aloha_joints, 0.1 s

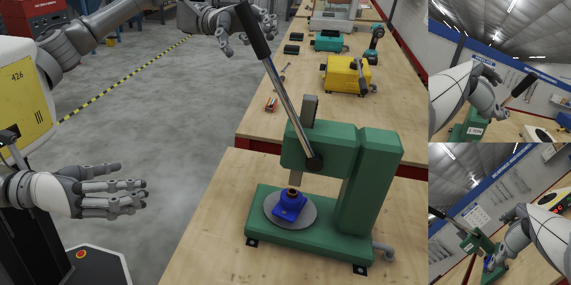R joints 19 41 2 144 -156 65 -73, 550 -154 1185, 61 77 -16, 79 -59 18, 104, tips 9 -10 133, 25 112 135, 7 113 135, -11 113 131. L joints 107 76 -84 108 -148 23 -39, 702 106 1366, 43 -84 -32, -86 -28 -42, 68, tips 12 -9 134, 26 -93 136, 7 -93 135, -11 -43 71. Torso joints 738. Camera 830 -504 1530, -26 79 -55, 95 31 0
[1.861, 1.328, -1.468, 1.879, -2.581, 0.398, -0.689, 0.65, 0.012, -0.009, 0.134, 0.026, -0.093, 0.136, 0.007, -0.093, 0.135, -0.011, -0.043, 0.071, 0.337, 0.712, 0.034, 2.519, -2.718, 1.133, -1.277, 1.00, 0.009, -0.010, 0.133, 0.025, 0.112, 0.135, 0.007, 0.113, 0.135, -0.011, 0.113, 0.131, 0.738]

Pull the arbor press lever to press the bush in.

[1.935, 1.326, -1.516, 1.773, -2.481, 0.212, -0.792, 0.65, 0.012, -0.009, 0.134, 0.025, -0.092, 0.136, 0.007, -0.093, 0.135, -0.011, -0.043, 0.071, 0.342, 0.712, 0.035, 2.518, -2.715, 1.138, -1.277, 1.00, 0.009, -0.010, 0.133, 0.025, 0.112, 0.135, 0.007, 0.113, 0.135, -0.011, 0.113, 0.131, 0.736]
